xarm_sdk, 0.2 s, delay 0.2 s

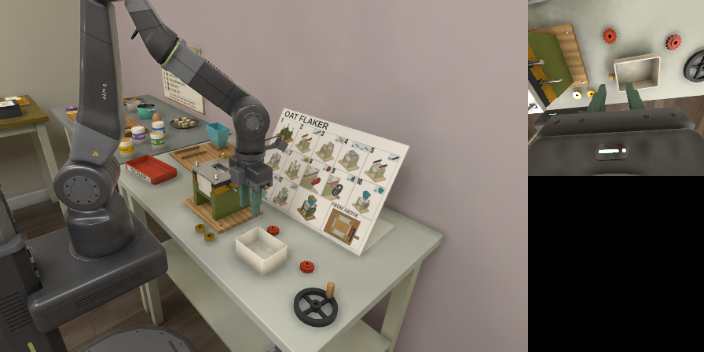R 345 -244 986, 0 0 -100, -3 -100 0, 36. Base. Camera -84 -776 1431, 59 66 -47, 76 -66 2
arm.set_servo_cartesian([344.8, -244.2, 986.0, -179.7, -0.1, -1.9])
arm.set_gripper_position(277)
base.move(0.0, 0.0, 0.0)

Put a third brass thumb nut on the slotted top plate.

arm.set_servo_cartesian([340.1, -250.3, 981.8, -180.0, -0.2, -0.8])
base.move(-0.1, 0.1, 0.0)
